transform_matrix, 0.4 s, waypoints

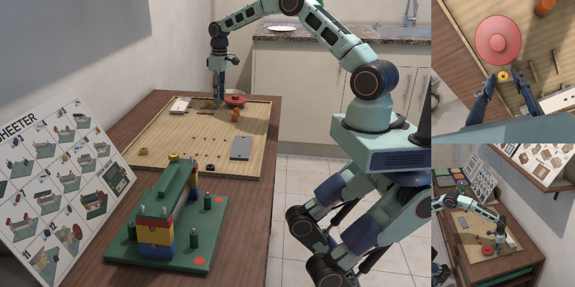R 443 -479 38, 1 -1 -100, 47 88 0, 44. Base. Camera 607 1027 548, -9 -90 -44, -99 10 -1
matrix: -0.884 0.468 0.006 0.443 0.468 0.884 -0.008 -0.479 -0.009 -0.004 -1.000 0.038; gripper: 0.044
base: 0.000 0.000 0.000

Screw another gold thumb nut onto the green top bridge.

matrix: -0.885 0.465 0.007 0.443 0.465 0.885 -0.009 -0.479 -0.011 -0.005 -1.000 0.038; gripper: 0.012
